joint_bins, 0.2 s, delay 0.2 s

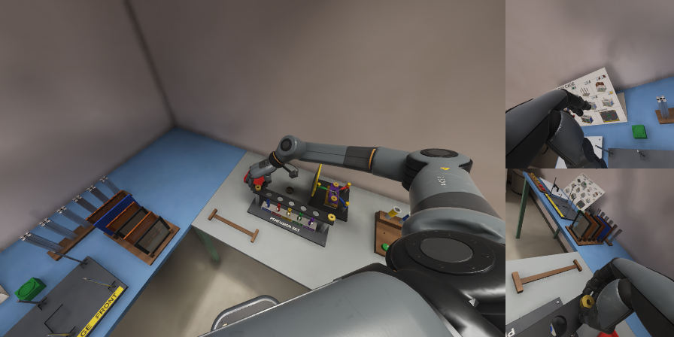R joints 45 68 -68 87 -60 45 110, 518 -169 148, -2 4 -100, 25 97 4, 19, tips 17 29 123, 25 64 125, 6 63 125, -14 42 56. L joints 35 141 -62 111 -91 52 -101, 349 603 356, 0 0 -100, -23 -97 0, 96, tips 17 13 122, 29 -106 123, 6 -107 125, -18 -107 121. Torso joints 727. Base. Head -17 48. Camera 126 -22 721, 64 -20 -74, -30 -95 0

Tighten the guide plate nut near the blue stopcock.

149 99 119 86 125 191 57 78 128 124 128 128 132 127 128 133 128 128 127 129 128 128 128 128 128 128 128 255 128 128 128 128 128 128 128 128 128 128 128 128 128 128 128 128 128 128
